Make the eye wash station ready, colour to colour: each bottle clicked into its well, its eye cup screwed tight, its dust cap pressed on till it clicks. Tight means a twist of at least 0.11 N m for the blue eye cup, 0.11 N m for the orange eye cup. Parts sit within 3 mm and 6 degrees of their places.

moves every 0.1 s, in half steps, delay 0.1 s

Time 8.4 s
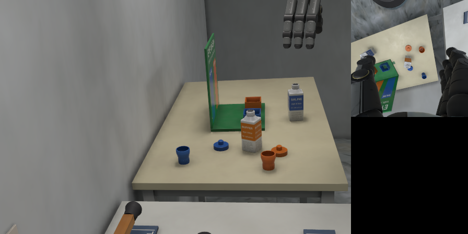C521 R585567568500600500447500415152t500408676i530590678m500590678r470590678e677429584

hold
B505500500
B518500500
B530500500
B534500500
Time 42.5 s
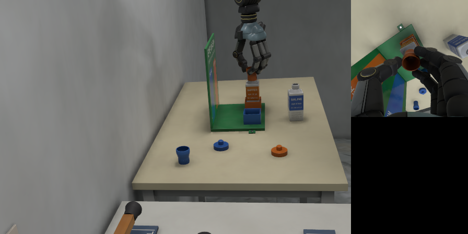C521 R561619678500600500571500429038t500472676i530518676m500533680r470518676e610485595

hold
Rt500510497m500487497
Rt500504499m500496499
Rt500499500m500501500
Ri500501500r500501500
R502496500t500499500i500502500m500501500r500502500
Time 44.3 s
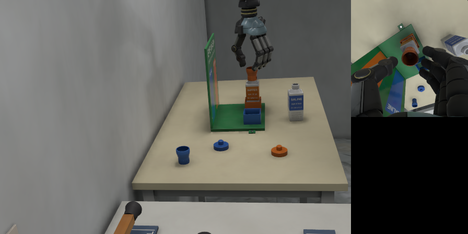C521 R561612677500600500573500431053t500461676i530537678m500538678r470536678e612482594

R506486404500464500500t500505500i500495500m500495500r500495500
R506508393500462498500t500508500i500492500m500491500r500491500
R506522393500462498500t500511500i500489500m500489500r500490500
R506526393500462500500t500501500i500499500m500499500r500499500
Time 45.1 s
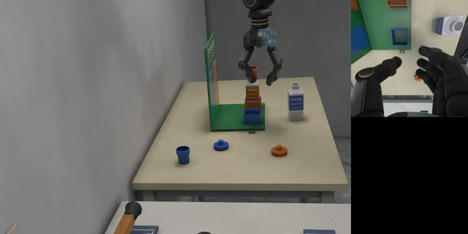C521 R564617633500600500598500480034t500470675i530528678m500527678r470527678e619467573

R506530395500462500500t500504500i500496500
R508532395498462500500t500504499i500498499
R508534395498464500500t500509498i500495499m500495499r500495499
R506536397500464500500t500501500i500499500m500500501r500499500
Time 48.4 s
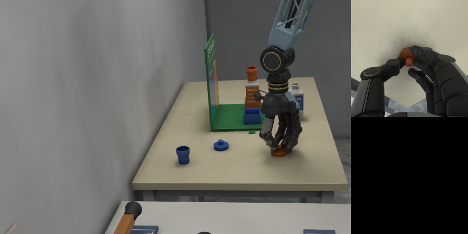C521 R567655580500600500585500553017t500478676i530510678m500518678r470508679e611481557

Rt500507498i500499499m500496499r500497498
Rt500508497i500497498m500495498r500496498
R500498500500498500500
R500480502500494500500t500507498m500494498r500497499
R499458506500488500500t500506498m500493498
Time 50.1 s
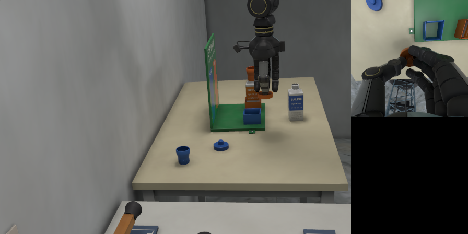C521 R564620624500600500525500597013t500482675i530506676m500518679r470502676e626459587

R493460590500464500500
R495460590500464500500
R495462590500464500500
R496464592500464500500
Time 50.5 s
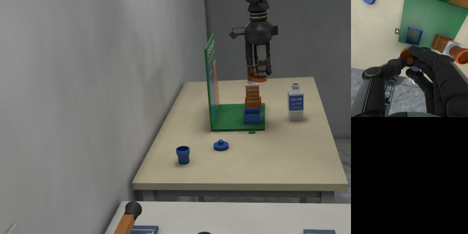C521 R563611644500600500498500600013t500482675i530506676m500518679r470502676e631458600

R494466592500464500500
R494468594500464500500
R494476594500466502500
R496486592500466502500
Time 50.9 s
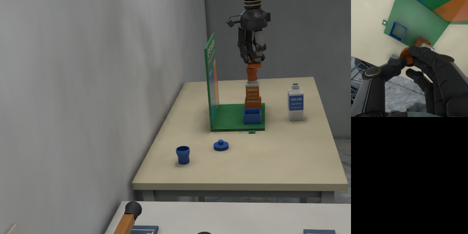C521 R562604664500600500471500596013t500482675i530506676m500518679r470502676e635459613

R498504567500472500500
R497520541500480500500
R496516515
R501506504
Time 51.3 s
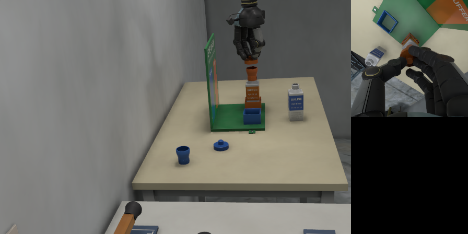C521 R562605677500600499454501589013t500482675i530506676m500518679r470502676e636464624

Rm500491497
hold
R500502500
R502508502502498500500
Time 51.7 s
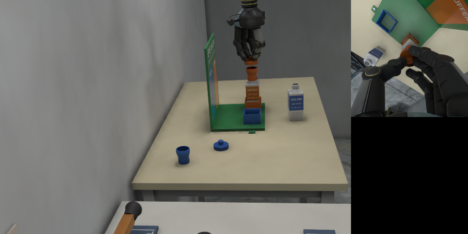C521 R562606677500600500454500589013t500482675i530506676m500518679r470502676e636464624

R504516501
R502520502502500502500
R500522502
R502520500
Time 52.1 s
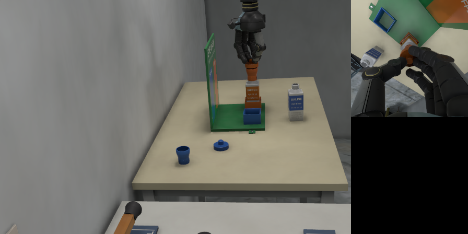C521 R562609678500600501453499588013t500482675i530506676m500518679r470502676e635465625

R502520500
R500520500
R502518500
R502522498
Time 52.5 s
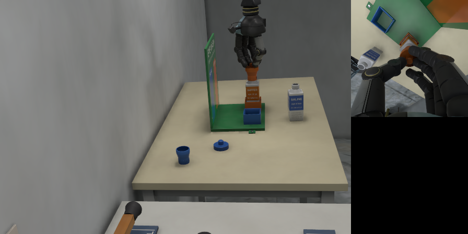C521 R562613678499600501453498588012t500482675i530506676m500517678r470502676e634467625

R504528497
R504534497t500507498m500494498
R504538497
R504540499
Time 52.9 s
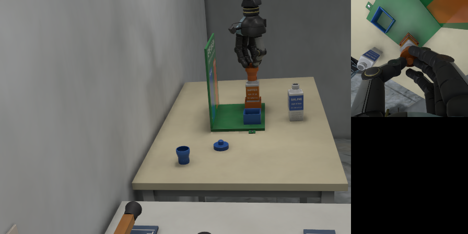C521 R563613678499600502453498588013t500483674i530506676m500519677r470502676e634468626

hold
R502538500
hold
R502536500
R502526500
R500514502
R500502502
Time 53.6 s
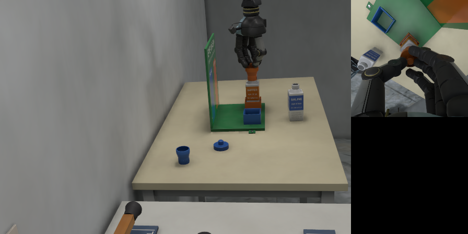C521 R563613677499600501453498588013t500483674i530506676m500519677r470502676e634468626

R500492502
R500490502
hold
R500496500t500505498
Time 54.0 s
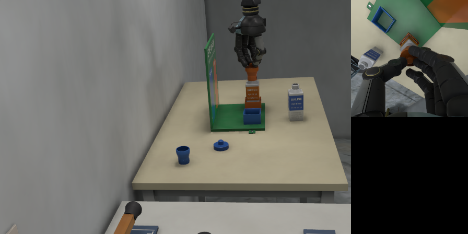C521 R563612678500600501453499588011t500483675i530506676m500518678r470502676e634467625

Rt500501500i500501501m500497500r500501501
Rm500498500
Ri500499500m500499500r500500501
Rt500500499i500499499m500500499r500499499
Rt500499499i500500499m500501499r500500499
Rt500499500i500502500m500502500r500501499
Rt500498500r500502500
Rt500496500i500504500m500504500r500504500
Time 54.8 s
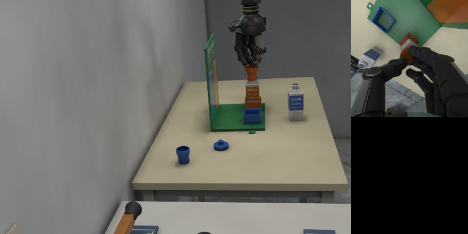C521 R563611678499600501453499588010t500484674i530507676m500517677r470503676e634467625

Rt500491501i500510501m500508500r500510501
Rt500491501i500513501m500508500r500515501
Rt500494502m500504501r500515502
Ri500507501r500511501
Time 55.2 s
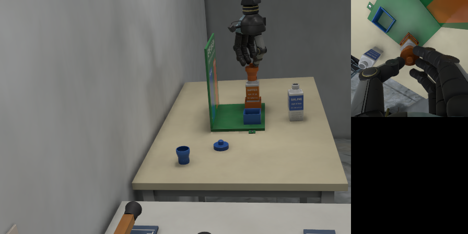C521 R563611678499600501453499588025t500477675i530517677m500524678r470514677e634467625

Rt500500501m500498500
R500496500t500498500i500504501m500500499r500505500
R500480500500496500500t500495500i500507500m500504500r500507500
R505462495500492500500t500491500i500509500m500508500r500509500e520478501
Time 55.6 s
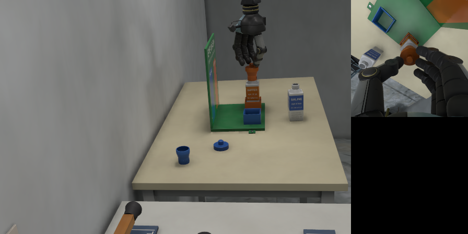C521 R563611678500600501453499588026t500474676i530523678m500524678r470523678e634467625

R521454482500480500500t500489500i500511500m500511500r500511500
R541460466500468500500t500488500i500512500m500511500r500511500
R551476457500462498500t500488500i500512500m500512500r500512500
R557492452498462498500t500490500i500509500
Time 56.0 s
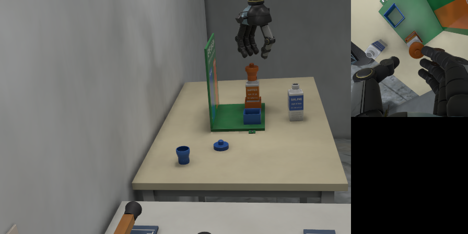C521 R568602673499600502438498578050t500463676i530536678m500536678r470536678e641459624

R556504450498464498500
R558508451500464498500
R556514450500462500500
R556520450498462500500
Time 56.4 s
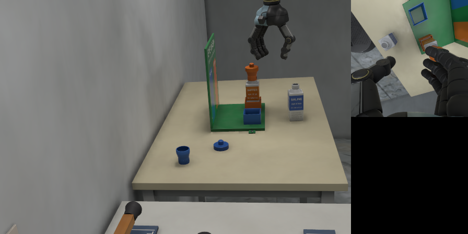C521 R581603662499600501418499558064t500455676i530543678m500542678r470542678e649450621

R555526454498464498500
R550534459500464498500
R542548462500464498500
R533558470498464498500
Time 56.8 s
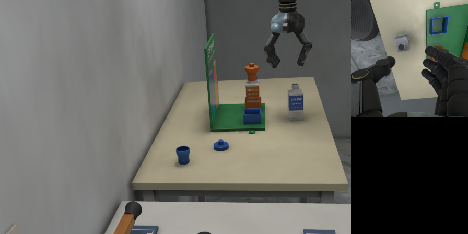C521 R592610652499600501405499533064t500455676i530543678m500543678r470542678e654447621

R522556484498468500500
R511546492500476500500
R503528495500486500500
hold
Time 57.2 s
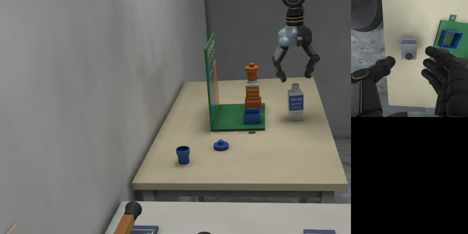C521 R596621648500600500401500512064t500455676i530543678m500543678r470542678e651451626

hold
R502498500
hold
hold
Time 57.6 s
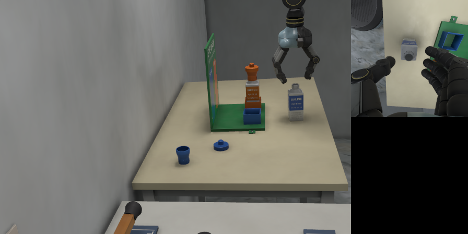C521 R596621648500600500401500511065t500455676i530543678m500543678r470542678e651452626

R502520502500500498500
R504542501t500502500i500498500m500499500r500499500
R502560502500500498500t500501500i500499500m500500501r500500501
R500566502t500509499i500496500m500496500r500496500
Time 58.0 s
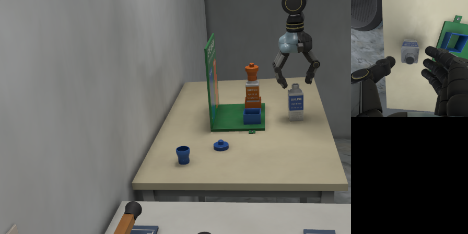C521 R597627648501600500401501511064t500455676i530542678m500542678r470542678e648455628

R500556500502500498500t500501500i500499500m500499500r500499500
R500540500t500502500i500499500m500498500r500498500
R500520498t500512498i500492499m500492499r500493499
Rt500501500i500499500m500499500r500499500
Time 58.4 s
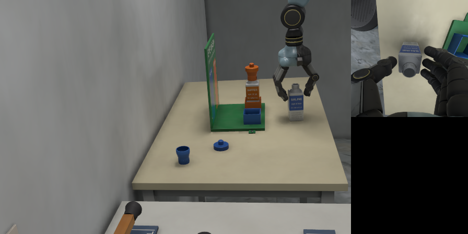C521 R597638648502600500401502511058t500459676i530540678m500540678r470540678e641463630

Ri500499500m500499500
Rt500498501i500499500m500499500r500499500
Ri500495500m500495500r500495500
Rt500499500i500491500m500491500r500491500
Rt500501500i500499500m500499500r500499500
